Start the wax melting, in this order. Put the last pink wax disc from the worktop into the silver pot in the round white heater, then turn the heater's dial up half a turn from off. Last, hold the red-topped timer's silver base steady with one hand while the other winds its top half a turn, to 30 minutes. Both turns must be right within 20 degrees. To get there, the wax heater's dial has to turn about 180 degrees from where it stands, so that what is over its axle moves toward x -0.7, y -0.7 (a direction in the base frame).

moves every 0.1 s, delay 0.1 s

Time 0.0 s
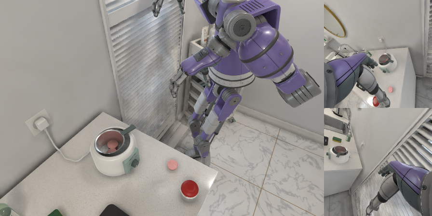C544 R505588482500600500402500478096t515488623i521606624m504606625r487607622e518532562 L521608382500600500598500522096t515512623i521394624m504394625r487393622e602606378

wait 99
Lt516492501m500502500r500507500
Lt522483501i500501500r500517503
Lt520482500m500502500r499519503
Lt510484498i500502500r500518501
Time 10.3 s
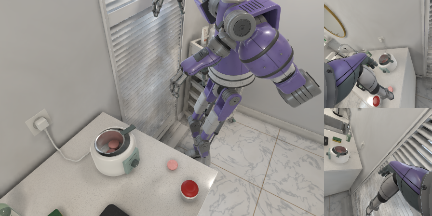C544 R505588482500600500402500478096t515488623i521606624m504606625r487607622e518532562 L521608382500600500598500522087t535498624i521396624m504396625r487408624e602606378

Lt504491499i500505501r500512499
Li500506501r500508498
Lt501499500i500507501r500505498
Li500506500
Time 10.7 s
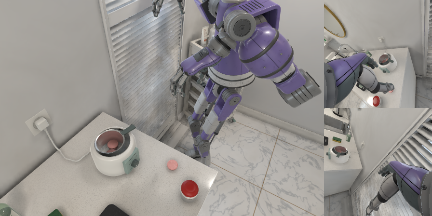C544 R505588482500600500402500478096t515488623i521606624m504606625r487607622e518532562 L521608382500600500598500522075t539489623i521402625m504396625r487421622e602606378

Li500506500
Li500505500r500501500
hold
hold
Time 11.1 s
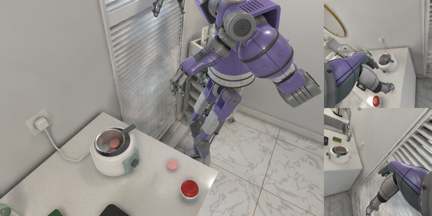C544 R505588482500600500402500478096t515488623i521606624m504606625r487607622e518532562 L521608382500600500598500522071t539489623i521409625m504396625r487423622e602606378

hold
hold
R499502500e495504499 L499502500
R497509499500500499500e479517496 L498509500500500499500e493511500
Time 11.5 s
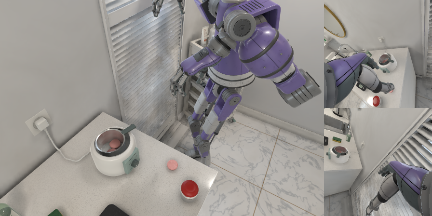C544 R505588482500600500402500478096t515488623i521606624m504606625r487607622e517533562 L521608382500600500598500522071t539489623i521409626m504396625r487423622e602606378

R496518499501500498500e464531493 L497518499501500498500e487525500
R496525499501500498500e459539490 L497525499501500498500e484535500
R496498501500500501500 L495503501500500499500e502495500
R498501501500500500500 Le503489499
